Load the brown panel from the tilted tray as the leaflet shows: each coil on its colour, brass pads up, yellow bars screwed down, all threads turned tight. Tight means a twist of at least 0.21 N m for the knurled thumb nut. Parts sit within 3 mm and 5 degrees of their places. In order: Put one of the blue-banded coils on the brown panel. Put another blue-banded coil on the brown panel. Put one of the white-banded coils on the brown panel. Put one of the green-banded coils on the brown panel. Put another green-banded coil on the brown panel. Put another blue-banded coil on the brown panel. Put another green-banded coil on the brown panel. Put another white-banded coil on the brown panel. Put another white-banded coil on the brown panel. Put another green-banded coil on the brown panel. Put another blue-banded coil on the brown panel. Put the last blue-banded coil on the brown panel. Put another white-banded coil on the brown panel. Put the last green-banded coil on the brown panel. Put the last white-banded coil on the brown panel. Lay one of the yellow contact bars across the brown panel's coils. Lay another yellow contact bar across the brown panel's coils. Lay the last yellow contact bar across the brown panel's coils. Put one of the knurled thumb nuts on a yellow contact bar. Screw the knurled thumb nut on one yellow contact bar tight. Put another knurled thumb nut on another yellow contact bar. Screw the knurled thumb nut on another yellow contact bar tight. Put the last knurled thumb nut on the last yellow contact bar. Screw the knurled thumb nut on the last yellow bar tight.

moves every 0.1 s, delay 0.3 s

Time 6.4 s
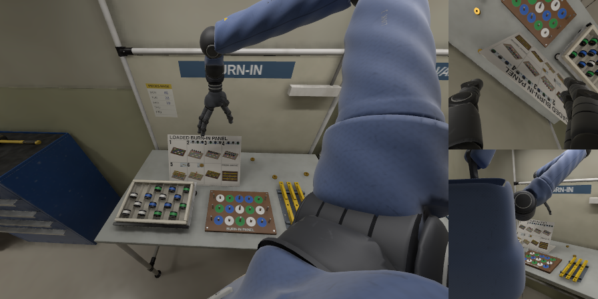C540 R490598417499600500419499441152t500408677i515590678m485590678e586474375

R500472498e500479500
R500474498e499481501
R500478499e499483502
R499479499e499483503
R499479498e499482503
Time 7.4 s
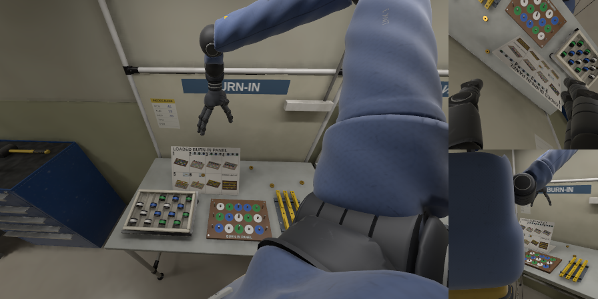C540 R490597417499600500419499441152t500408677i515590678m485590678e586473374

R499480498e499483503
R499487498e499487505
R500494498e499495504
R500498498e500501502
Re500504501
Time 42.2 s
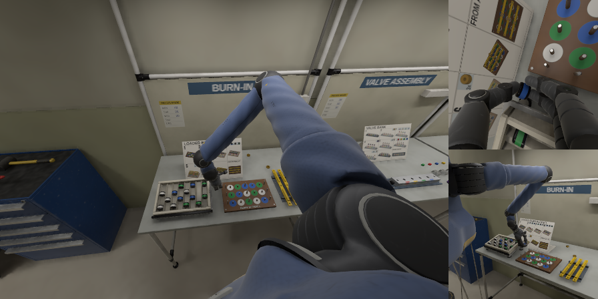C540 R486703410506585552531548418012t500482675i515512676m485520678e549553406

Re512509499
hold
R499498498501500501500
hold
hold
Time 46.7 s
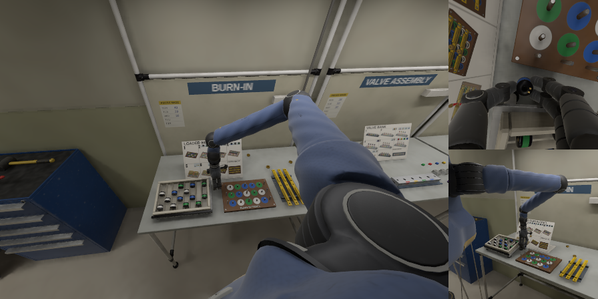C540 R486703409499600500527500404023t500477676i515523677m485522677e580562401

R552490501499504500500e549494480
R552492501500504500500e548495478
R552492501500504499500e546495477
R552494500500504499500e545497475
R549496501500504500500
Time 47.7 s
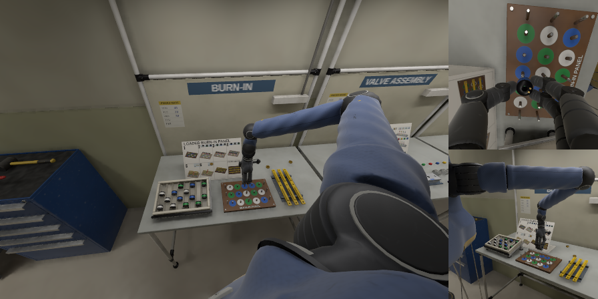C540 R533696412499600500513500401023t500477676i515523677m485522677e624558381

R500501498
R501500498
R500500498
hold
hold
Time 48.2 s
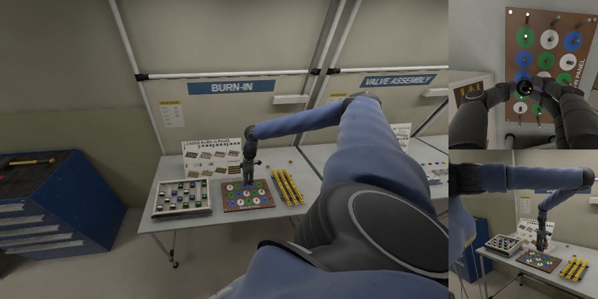C540 R534698412500600500513500401023t500477676i515523677m485522677e624558381

hold
R498498501
R496499502
R496501501
R498504499
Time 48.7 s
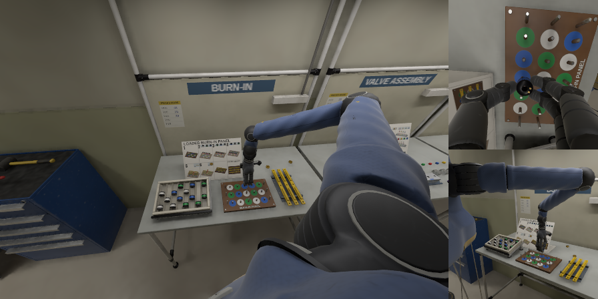C540 R534699412500600500513500401023t500477676i515523677m485522677e623559381

R500509498
R500513498
R500517499
R500519499
R500516499
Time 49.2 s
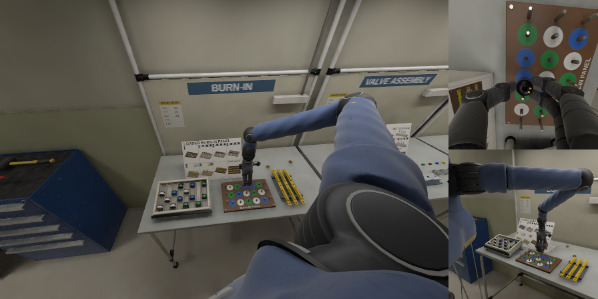C540 R533703413500600500513500401023t500477676i515523677m485522677e621560383

R500511499
R500505499e497501502
R499502498e497500502
R499500499e499499501
hold
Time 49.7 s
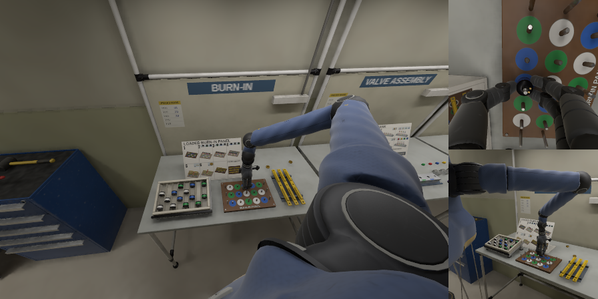C540 R533711413500600500513500401023t500477676i515523677m485522677e618563384

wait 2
Rt500504498i500496499m500497499
Rt500499500i500499500m500499500
Rt500498500i500501500m500501500
Rt500497500i500503500m500503500
Ri500503500m500503500
Rt500498500
hold
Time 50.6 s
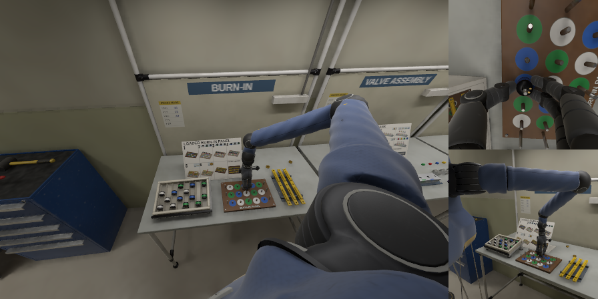C540 R533712413500600500513500401027t500475676i515525678m485524678e618562385

Rt500498500
R499493498
R499484498m500501500
R493476496501499498500i500501500
R481472491502498495500t500499500
R466475485502497493500
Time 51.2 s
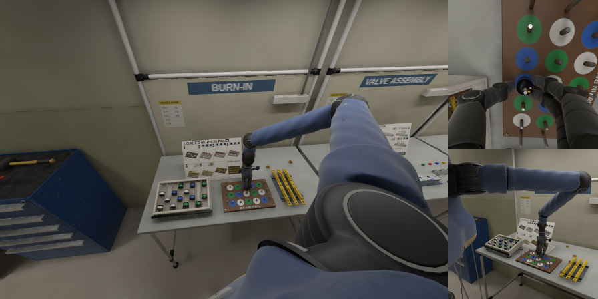C540 R533709412500600500513500401032t500472676i515527678m485526678e619561384

R455482482502496492500t500503500i500497500m500497500e450497528
R450486480503495491500t500499500i500500501m500500501e438497531
R449488478503495491500t500503500i500498500m500497500e430497530
R449488477503495491500t500501501m500499500e428498527
R450488478503495491500t500502500i500498499m500498499e426499523
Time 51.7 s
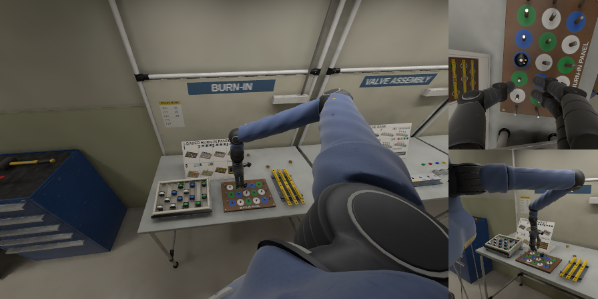C540 R515698406511599505519503402031t500473676i515526678m485526678e600559395

R450487478503495492500t500500501i500499500m500499500e423498518
R450488478503496491500e420499514
R451488478503496491500e420499509
R454489479502496492500
R456489481502496493500m500501500e427492500
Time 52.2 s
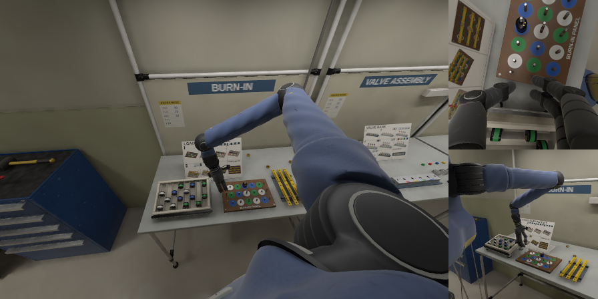C540 R490692394525596512529505404028t500474677i515525678m485524678e559557406

R458490482503496493500e424484495
R459490481503496493500e422478490
R458491481502496493500e424481485
R457492481502496493500e425485480
R464497484502496494500e433487478
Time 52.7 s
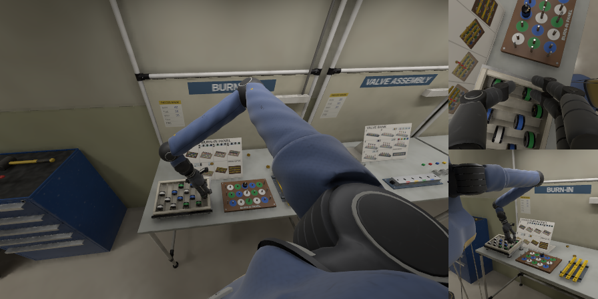C540 R467687385536591519536505407029t500474677i515525678m485525678e518550404

R474503488502497496500e446488479
R487506493501499497500e465492485
R496505497e481494491
R500503499e492494496
R500502498e493494496
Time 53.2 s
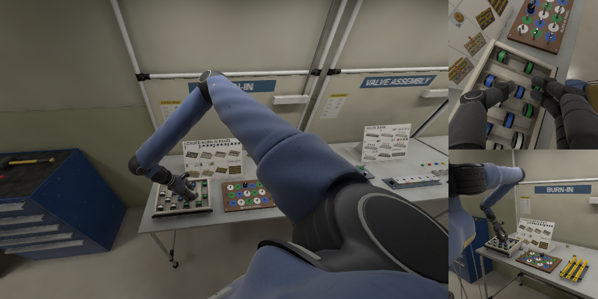C540 R452687378544586525542505409029t500474677i515525678m485525678e487542394

Re493493496
R498499498e493492496
Re495495497
R500500498
hold
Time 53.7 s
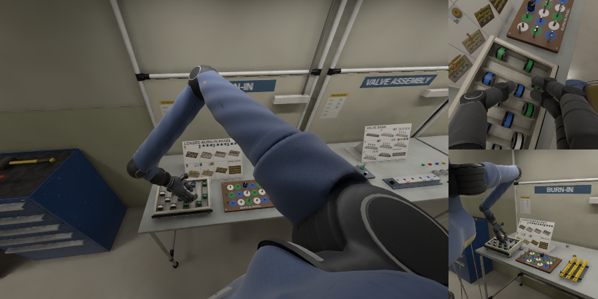C540 R451689378544586525542504409029t500474677i515525678m485525678e482538391

hold
R500500499
R499509501
R499518503
R499520503
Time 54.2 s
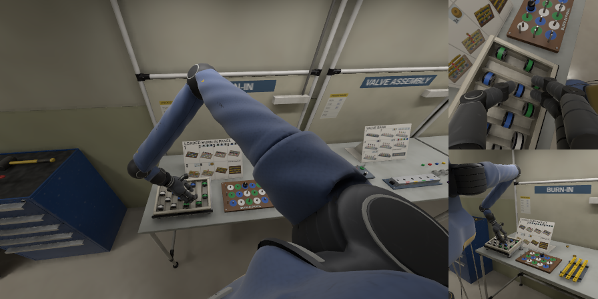C540 R452689378544586524542504409029t500474677i515525678m485525678e481538391

R499517503t500505500i500496500m500496500
R499512501t500506500m500495500
R500507500t500506499i500496500m500495500
R500502499500500501500t500505500i500496500m500495500
Ri500496500m500499500
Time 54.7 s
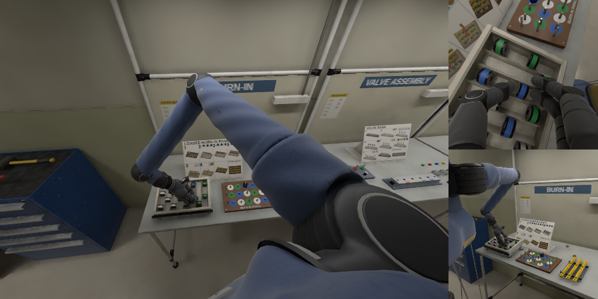C540 R451699380544586524542504409023t500477677i515522678m485522678e480546391

Rt500502499i500499500m500498499
Rt500505497i500498499m500495498
Rt500508496i500496498m500492497
Rt500508497m500492497
R500496499i500496499m500491497
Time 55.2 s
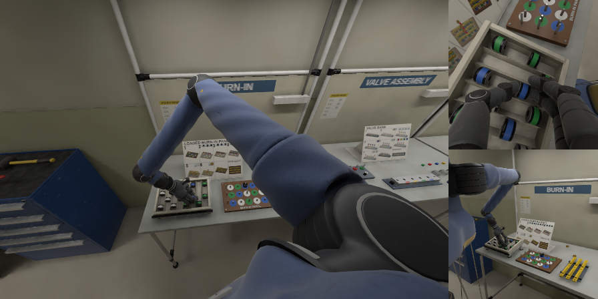C540 R451700381544587524542504409016t500481676i515518678m485521678e480546391

R500488497t500507498
R502479495m500490497e504485501
R511475496496502503500e527479511
R522477499491504506500i500499500m500489497e551478520
R531482504488506508500e565476522
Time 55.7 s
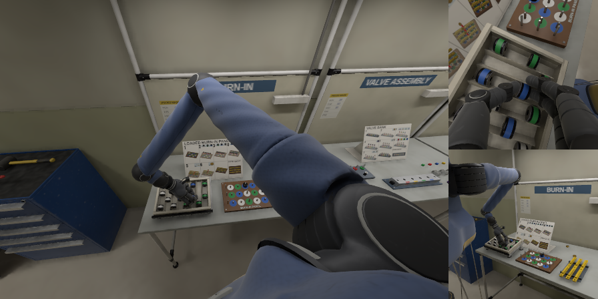C540 R452696380543587524542504409012t500483676i515513676m485521678e482543391

R535486507487507509500e571482520
R536487507487507509500
R534488506487506509500
R535489505487506509500
R536491506486507509500
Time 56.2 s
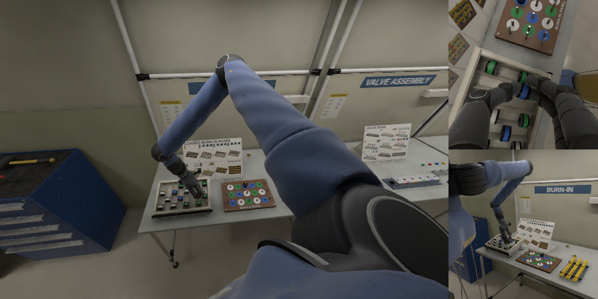C540 R467687382532595503533491406012t500483676i515513676m485521678e515531402

R537496506486507509500e581508502
R535509506486507510500e573517499
R529521506486508510500e560527497
R518532504485508510500e544534498
R509537502486507510500e531541498
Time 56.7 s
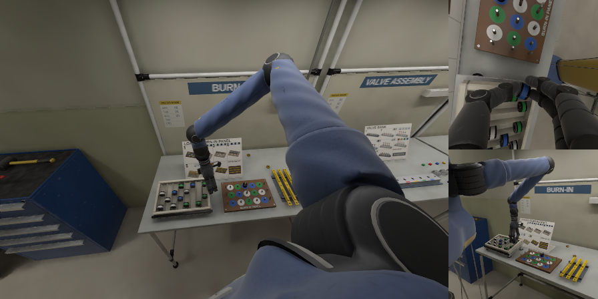C540 R484686385515596476525473407012t500483676i515513676m485521678e557534405

R503535501488507509500e528546498
R502530500490506508500e527549494
R502520499493504506500e520539496
R501512499496503504500e512524496
R500506498498502503500e508517498
